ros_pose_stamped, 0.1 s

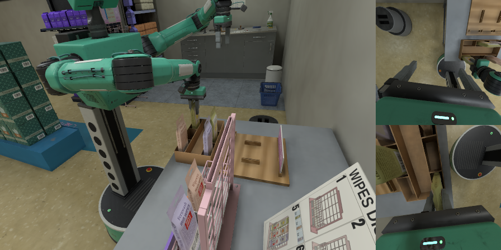R 444 109 126, 1 0 -100, -98 -18 -1, 16. L 496 350 393, 0 0 -100, 0 -100 0, 110. Base. Camera 875 -636 562, -46 72 -51, 87 49 -9
right_pose: {position: {x: 0.4445, y: 0.1091, z: 0.1260}, orientation: {x: -0.768, y: 0.640, z: -0.002, w: 0.002}}
right_gripper: {position: 0.0163}
left_pose: {position: {x: 0.4963, y: 0.3502, z: 0.3931}, orientation: {x: 1.000, y: 0.000, z: -0.001, w: 0.000}}
left_gripper: {position: 0.1100}
base: {forward: 0.0000, left: 0.0000, turn_left: 0.000}

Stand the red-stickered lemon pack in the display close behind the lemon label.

right_pose: {position: {x: 0.4446, y: 0.1092, z: 0.1281}, orientation: {x: -0.768, y: 0.640, z: -0.002, w: 0.003}}
right_gripper: {position: 0.0144}
left_pose: {position: {x: 0.4964, y: 0.3501, z: 0.3931}, orientation: {x: 1.000, y: 0.000, z: -0.001, w: 0.000}}
base: {forward: 0.0001, left: 0.0000, turn_left: 0.000}
